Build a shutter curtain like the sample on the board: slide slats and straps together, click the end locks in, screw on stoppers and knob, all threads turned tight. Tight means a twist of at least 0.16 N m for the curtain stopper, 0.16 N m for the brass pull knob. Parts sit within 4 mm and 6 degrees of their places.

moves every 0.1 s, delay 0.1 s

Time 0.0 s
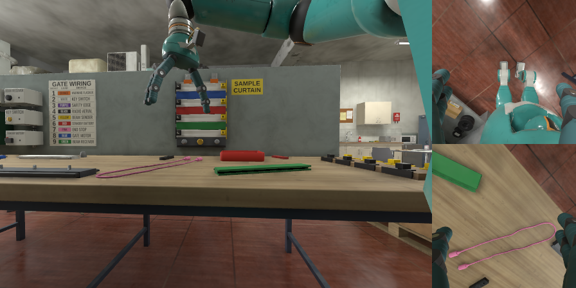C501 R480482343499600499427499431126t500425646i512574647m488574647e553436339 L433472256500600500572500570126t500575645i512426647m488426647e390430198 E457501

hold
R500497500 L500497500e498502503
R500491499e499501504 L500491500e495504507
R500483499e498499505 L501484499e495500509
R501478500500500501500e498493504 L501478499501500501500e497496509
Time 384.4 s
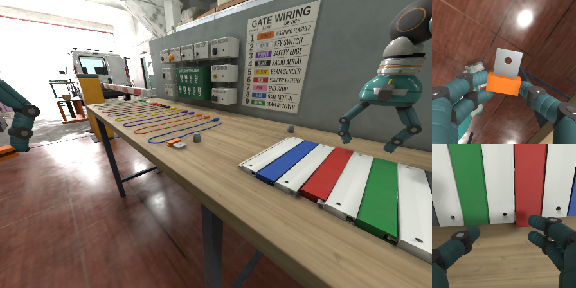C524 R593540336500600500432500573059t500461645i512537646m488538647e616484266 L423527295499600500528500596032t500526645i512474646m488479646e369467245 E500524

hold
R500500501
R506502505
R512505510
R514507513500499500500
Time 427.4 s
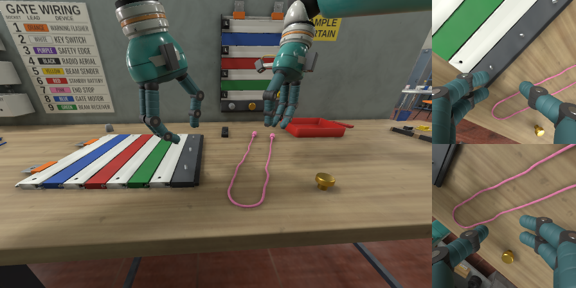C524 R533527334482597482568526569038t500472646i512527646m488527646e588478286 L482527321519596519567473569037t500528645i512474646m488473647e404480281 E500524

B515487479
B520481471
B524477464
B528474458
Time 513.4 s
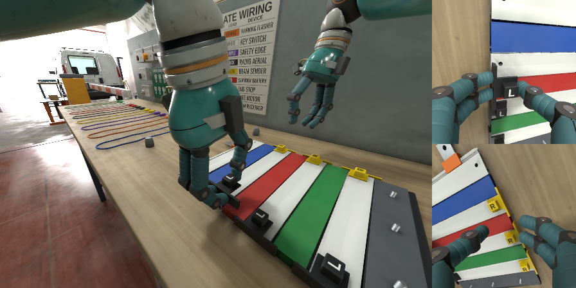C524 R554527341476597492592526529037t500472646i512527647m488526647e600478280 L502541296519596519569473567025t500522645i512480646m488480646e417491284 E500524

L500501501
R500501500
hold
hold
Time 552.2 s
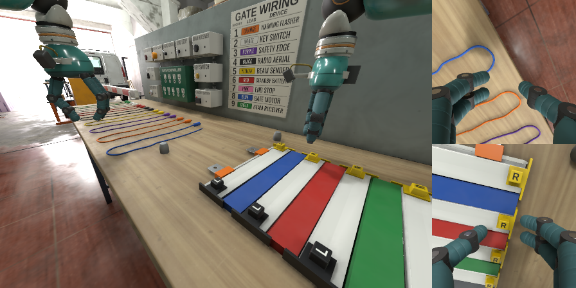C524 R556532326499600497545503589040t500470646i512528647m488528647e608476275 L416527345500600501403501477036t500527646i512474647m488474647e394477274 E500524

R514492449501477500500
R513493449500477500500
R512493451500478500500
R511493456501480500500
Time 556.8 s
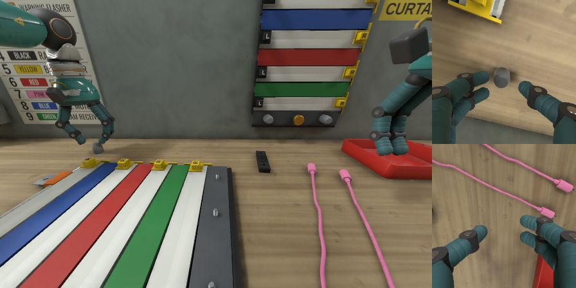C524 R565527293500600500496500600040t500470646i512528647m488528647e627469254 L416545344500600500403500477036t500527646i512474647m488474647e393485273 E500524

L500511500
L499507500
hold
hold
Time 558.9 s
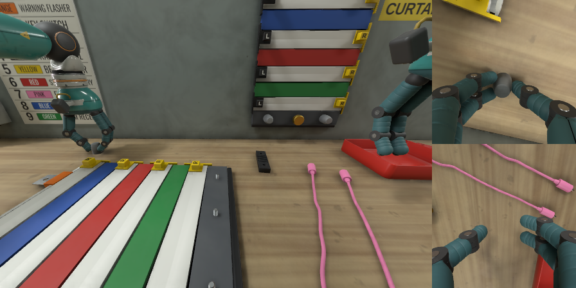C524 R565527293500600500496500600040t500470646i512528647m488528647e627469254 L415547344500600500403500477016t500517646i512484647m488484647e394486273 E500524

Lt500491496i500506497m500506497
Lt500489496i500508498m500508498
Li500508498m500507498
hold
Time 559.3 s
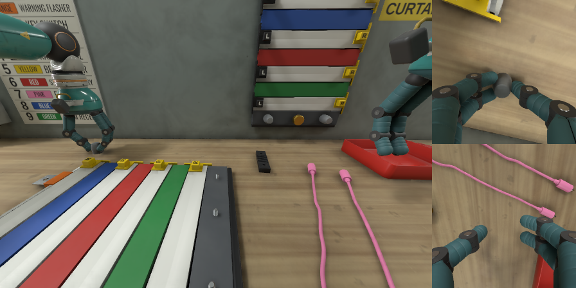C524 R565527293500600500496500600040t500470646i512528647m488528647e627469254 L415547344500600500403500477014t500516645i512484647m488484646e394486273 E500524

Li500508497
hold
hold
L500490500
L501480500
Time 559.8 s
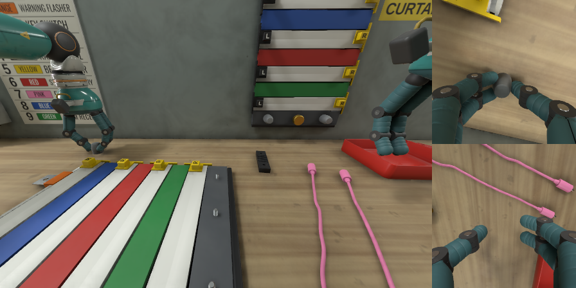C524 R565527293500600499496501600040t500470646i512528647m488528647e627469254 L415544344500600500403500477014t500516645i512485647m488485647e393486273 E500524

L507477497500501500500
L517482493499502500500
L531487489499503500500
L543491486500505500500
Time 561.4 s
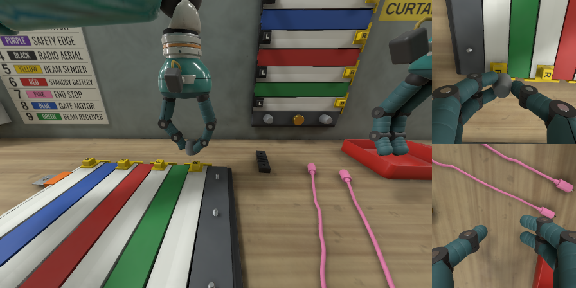C524 R565527293500600500496500600040t500470646i512528647m488528647e627469254 L491535319500600500400500507014t500516645i512485647m488485647e424486287 E500524

L534500488500504500500
L522500493500502500500
L511500496
hold
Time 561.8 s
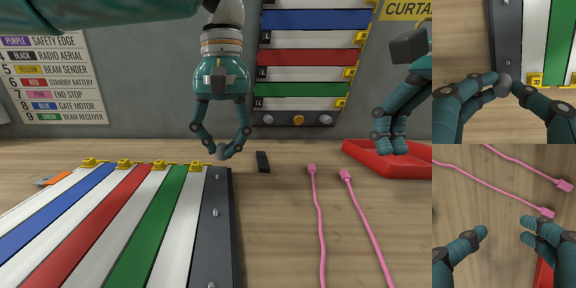C524 R565527293500600500496500600040t500470646i512528647m488528647e627469254 L502535315500600500401500511014t500516645i512485647m488485647e433486288 E500524

hold
hold
L496505496500496500500
L493511492500491500500
L493513492500489500500
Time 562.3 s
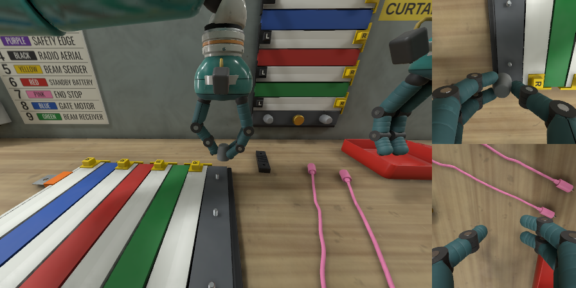C524 R565527293500600500496500600040t500470646i512528647m488528647e627469254 L500537313500600500400500505014t500516645i512485647m488485647e431487288 E500524

L494511493500490500500
L496509496500494500500
L499508498
L500507499
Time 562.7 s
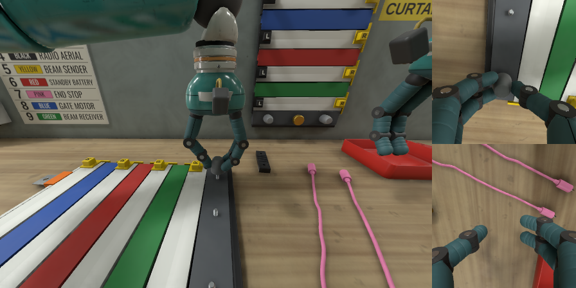C524 R565527293500600500496500600040t500470646i512528647m488528647e627469254 L499541311500600500400500495014t500516645i512485647m488485647e429490287 E500524

L500506500
hold
L500501500
hold
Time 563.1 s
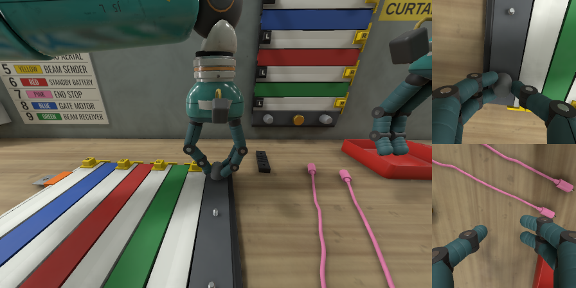C524 R565527293500600500496500600040t500470646i512528647m488528647e627469254 L499543311500600500400500496014t500516645i512485647m488485647e429491287 E500524

hold
L500501500
L500502500500504500500
L500502501500523500500t500490496i500508497m500508497
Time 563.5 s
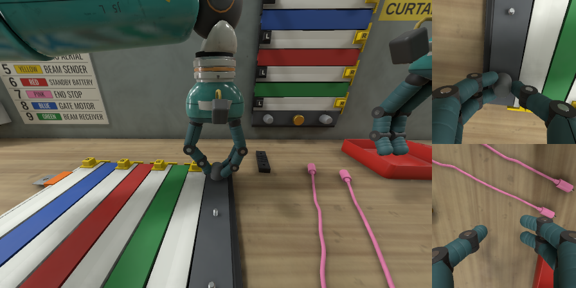C524 R565527293500600500496500600040t500470646i512528647m488528647e627469254 L499543311500600500400500498014t500516645i512485647m488485646e429491287 E500524

L500501501500544500500
L500501501501553500500
L501501501501555500500
L501501500501555500500
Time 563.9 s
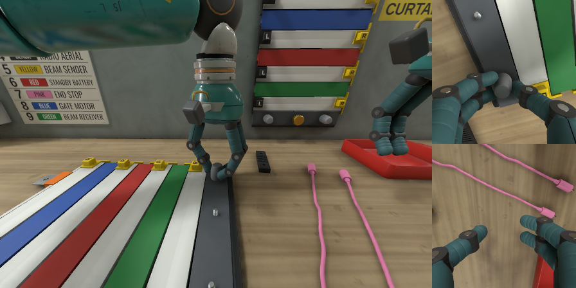C524 R565527293500600500496500600040t500470646i512528647m488528647e627469254 L499544312500600500424500565014t500516645i512485646m488485646e429489287 E500524

L501501500500555500500
L501501500500556500500
L501501500500556499500
L501501500501555499500
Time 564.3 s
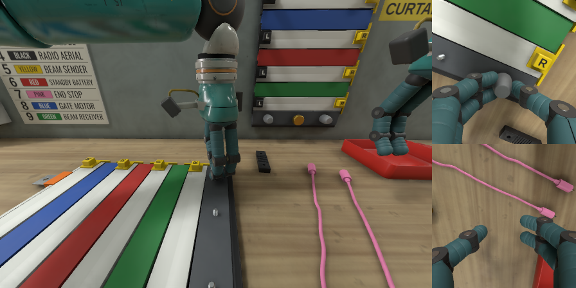C524 R565527293500600499496501600040t500470646i512528647m488528647e627469254 L499544312500600500488500599014t500516645i512485646m488485646e429486288 E500524

L501501500501555500500
L500501499501555500500
L500501499500555500500
L500502499500555500500
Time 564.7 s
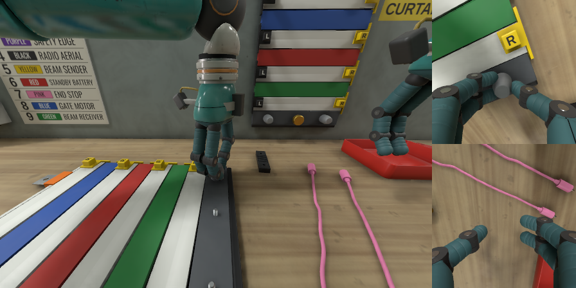C524 R565527293500600499496501600040t500470646i512528647m488528647e627469254 L499544312500600500565500576014t500516645i512485646m488485646e429484288 E500524

L500502499501555499500
L500501499501556499500
L500501499500556500500
L500502499500555500500
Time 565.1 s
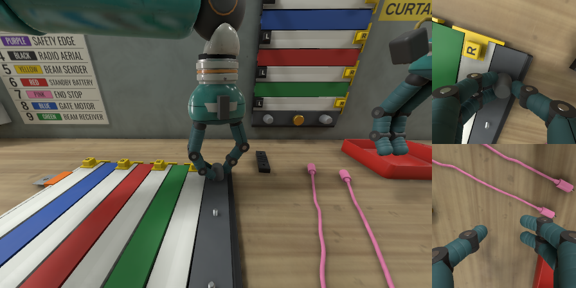C524 R565527293500600500496500600040t500470646i512528647m488528647e627469254 L499544312500600500600500502014t500516645i512485646m488485646e429482288 E500524

L499502499500555500500
L499501499501555499500
L499501500501555499500
L499502500500555500500
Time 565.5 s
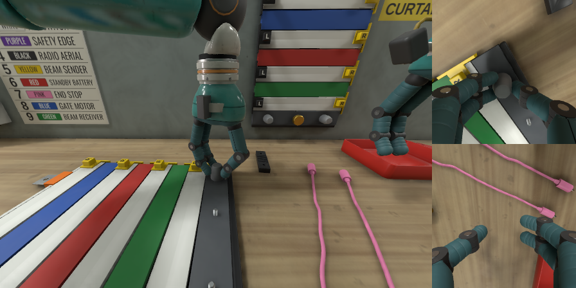C524 R565527293500600500496500600040t500470646i512528647m488528647e627469254 L499544311500600500569500428014t500516645i512485646m488485646e428480289 E500524

L499502500500555500500
L499501500500556500500
L499502500501555499500
L499502500501555499500
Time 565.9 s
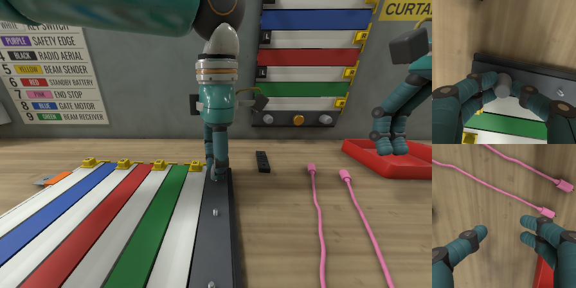C524 R565527293500600500496500600040t500470646i512528647m488528647e627469254 L499544311500600500493500400014t500516645i512485646m488485646e428479289 E500524

L499502500500556500500
L499502501500555500500
L500502501500551500500t500492497i500506498m500505499
L500502500500533500500t500497499i500502499m500502499
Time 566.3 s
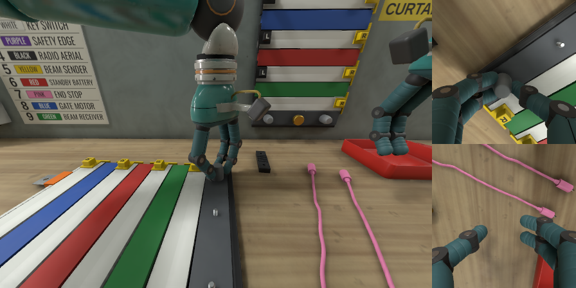C524 R565527293500600500496500600040t500470646i512528647m488528647e627469254 L499544311500600500416500445014t500516645i512485646m488485646e428478289 E500524

L500502500500512500500t500501500i500499500m500499500
Lt500502500i500498500m500498500
Lt500503500i500497500m500497500
L500501500t500503500i500496500m500496500
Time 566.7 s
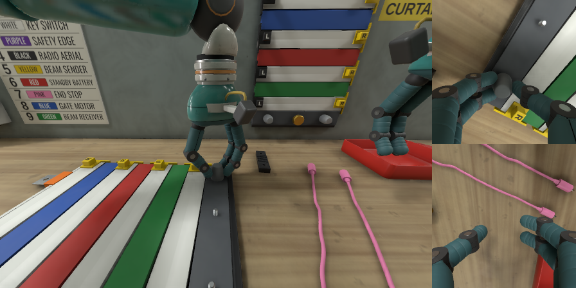C524 R565527293500600500496500600040t500470646i512528647m488528647e627469254 L499544311500600500411500454018t500518645i512483646m488484646e428478289 E500524

Lt500503500
L500500500500496500500
L500500499500477500500
L500500499500457500500
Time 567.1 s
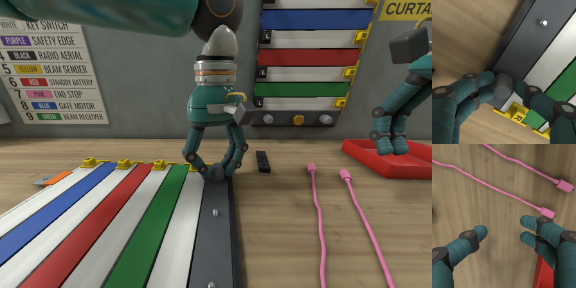C524 R565527293500600500496500600040t500470646i512528647m488528647e627469254 L499544311500600500414500448024t500521645i512480646m488480646e428478289 E500524

L501500500500447500500
L501500500499445500500m500499500
L501500499499446500500
L501500500500446501500
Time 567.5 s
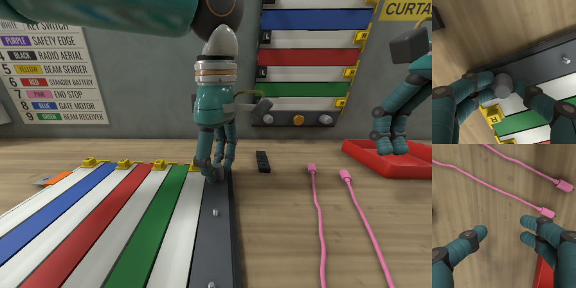C524 R565527293500600500496500600040t500470646i512528647m488528647e627469254 L499544311500600500476500403025t500521645i512480646m488480646e428479289 E500524

L501500500500445501500
L501500500499445500500
L500500500499446500500
L500500501500446500500
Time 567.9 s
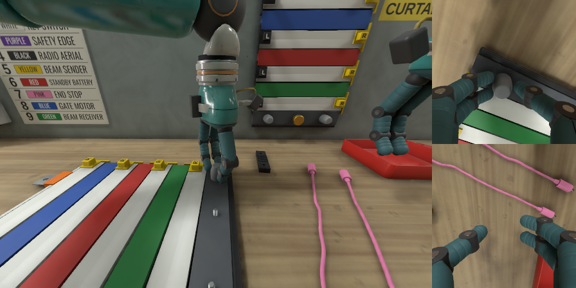C524 R565527293500600500496500600040t500470646i512528647m488528647e627469254 L499544311500600500555499417025t500521645i512480646m488479646e429480289 E500524

L501500501500445500500
L501501501499445500500
L500501501499445501500
L500500501499445501500
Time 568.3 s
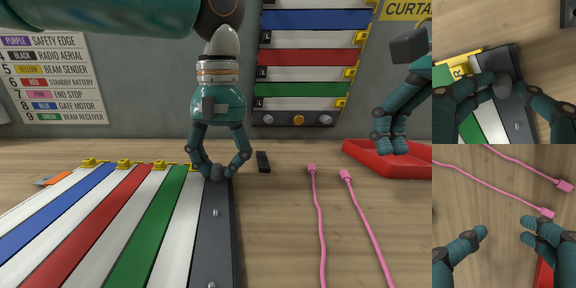C524 R565527293500600500496500600040t500470646i512528647m488528647e627469254 L499544311500600500599500485025t500521645i512480646m488479646e429482288 E500524

L500500501500446500500
L499500501500446500500
L499500501499445501500
L500500501499445501500
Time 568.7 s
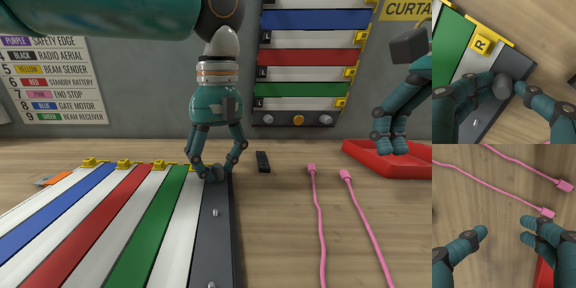C524 R565527293500600500496500600040t500470646i512528647m488528647e627469254 L499544312500600500571500570025t500521645i512480646m488479646e429483288 E500524

L500500500500445500500
L499500500500445500500
L498500500499446500500e499509498
L499500500499446500500
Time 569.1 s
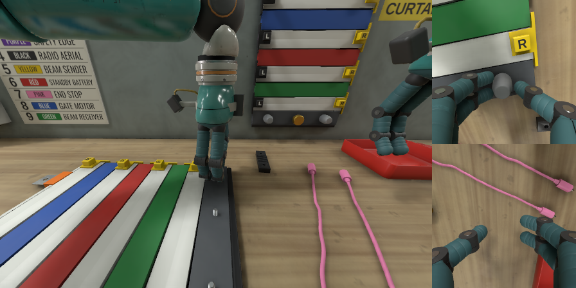C524 R565527293500600500496500600040t500470646i512528647m488528647e627469254 L499544312500600500507500600025t500521645i512480646m488479646e428486288 E500524

L500501500499446501500
L499501500499445501500t500496500i500504500m500503500
L499500499500445500500t500495500m500504500
L499499499500445500500t500495500i500504500
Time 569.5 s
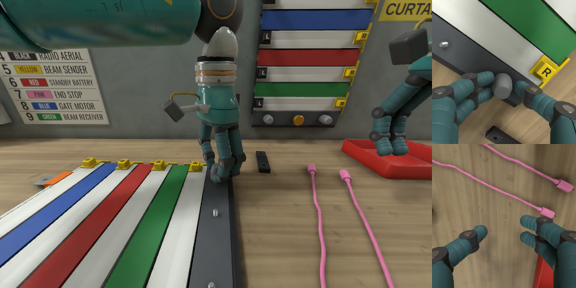C524 R565527293500600500496500600040t500470646i512528647m488528647e627469254 L499544312500600500431500573022t500520645i512481646m488480646e428489287 E500524

L499500499499446501500t500495500i500504500m500504500
L500500499499449500500t500499500i500501500m500500501
L500500500500468500500t500496498i500503499m500503499
L500501500500493500500t500492496i500505498m500506498
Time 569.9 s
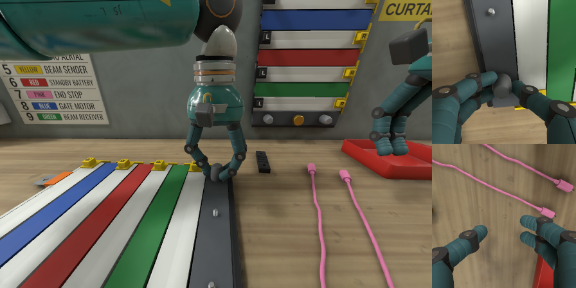C524 R565527293500600500496500600040t500470646i512528647m488528647e627469254 L498544311500600500400500503017t500517646i512483647m488482647e428491287 E500524

L500501501500522500500t500489495i500507497m500508496
L500500501500544500500t500490496m500507497
L501500501501553500500t500492497m500506498
L501500501501555500500t500494498i500505499m500505499
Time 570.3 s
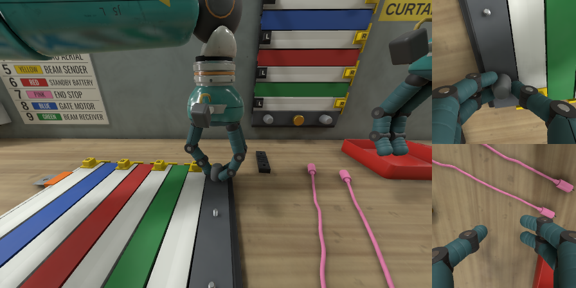C524 R565527293500600500496500600040t500470646i512528647m488528647e627469254 L498544312500600500410500544015t500516645i512484646m488483646e429489287 E500524

L501500501501556500500
L501500500500555500500
L501500500500555499500t500493498
L501501500500555499500
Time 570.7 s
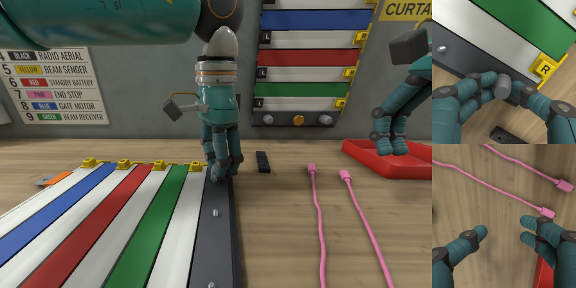C524 R565527293500600500496500600040t500470646i512528647m488528647e627469254 L499544312500600500483500599015t500516645i512484646m488483646e429486288 E500524

L501501500501555500500
L501501499501555500500
L500501499500555500500t500492497i500506498
L500501499500555500500t500491496i500507498m500506498
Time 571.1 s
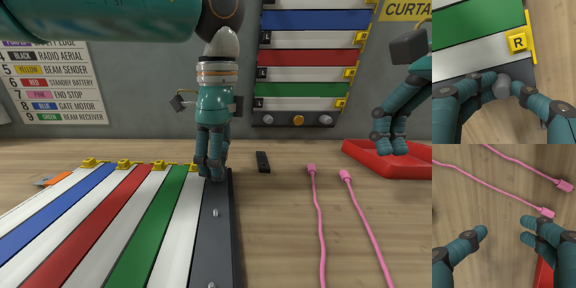C524 R565527293500600500496500600040t500470646i512528647m488528647e627469254 L499544312500600500561500579015t500516645i512484646m488484646e429484288 E500524

L500501499501556499500t500489496m500507498
L500501499501555499500
L500500499500555500500
L499501499500555500500
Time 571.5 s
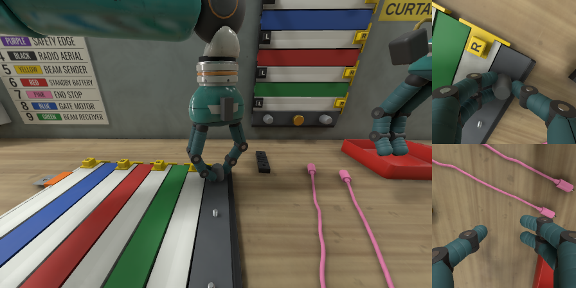C524 R565527293500600499496501600040t500470646i512528647m488528647e627469254 L500544312500600500600500507015t500516645i512485646m488484646e429482288 E500524

L499501499501555499500
L499501499501556499500t500491497m500506498
L499501499501555500500t500490496
L499501500500555500500
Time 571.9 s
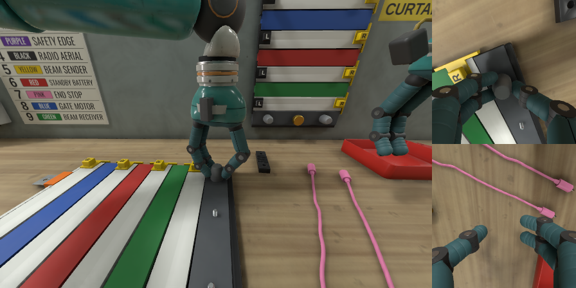C524 R565527293500600500496500600040t500470646i512528647m488528647e627469254 L499544311500600500579500438015t500516645i512485646m488484646e429481288 E500524

L499501500500555500500
L498501500501555499500
L498501500501555499500
L498501501500555500500
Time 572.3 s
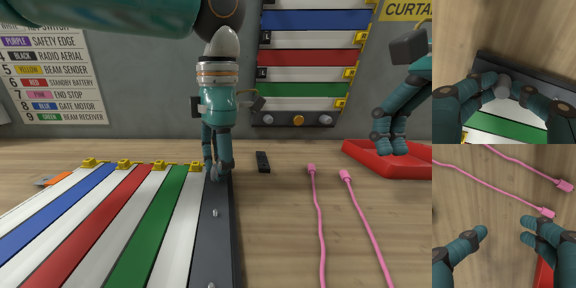C524 R565527293500600500496500600040t500470646i512528647m488528647e627469254 L499544311501600500507500400015t500516645i512484646m488484646e428479289 E500524

L499501501500555500500
L499501501501555500500
L499501501501555500500
L499501501500552500500t500492497i500506498m500505498
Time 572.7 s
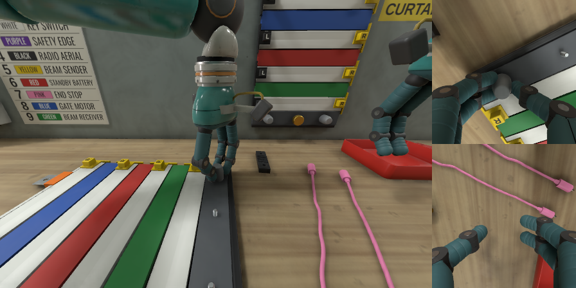C524 R565527293500600500496500600040t500470646i512528647m488528647e627469254 L499544311500600500424500435015t500516645i512484646m488484646e428478289 E500524

L500501501500532500500t500497499i500502499m500502499
L500501501500512500500t500501500i500499500m500499500
Lt500502500i500498500m500498500
Lt500503500i500497500m500497500
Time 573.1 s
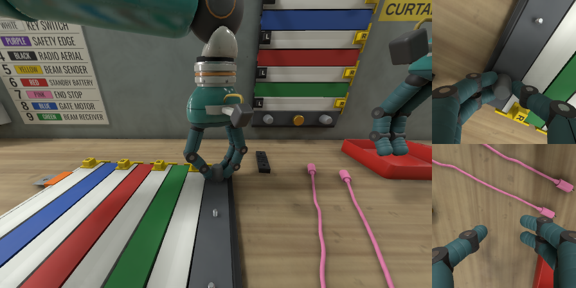C524 R565527293500600500496500600040t500470646i512528647m488528647e627469254 L498544311500600500408500461017t500517645i512483646m488483646e428478289 E500524

Lt500503500i500497500m500497500
Li500497500m500497500
L500500500500496500500m500499500
L501499500500476500500t500502500
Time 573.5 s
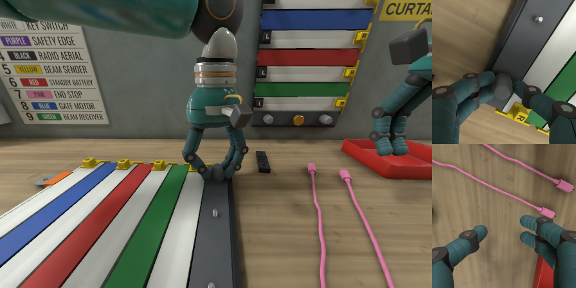C524 R565527293500600500496500600040t500470646i512528647m488528647e627469254 L498545311500600500409500460023t500520645i512480646m488480646e428478289 E500524

L501499499500456500500
L501500499500447500500
L501500500499445500500m500500501
L501500500499445500500
